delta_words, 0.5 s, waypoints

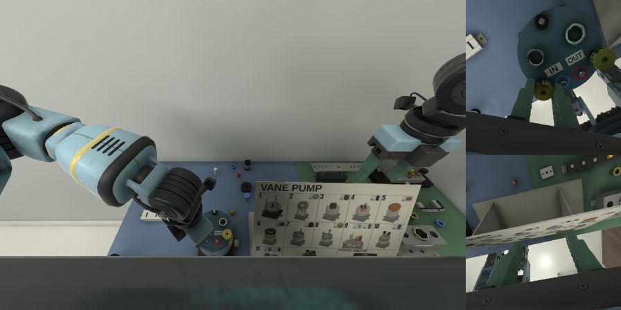R 330 302 232, 0 100 0, 100 0 -1, 60. L -95 466 158, 1 100 1, 72 0 -70, 25. Base. Head 0 46. Camera 623, 0 72 70, 100 0 0

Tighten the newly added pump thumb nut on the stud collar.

R right 0 L left 1 tipaway 1 cw 46 tipleft 1 open 15 B500500500
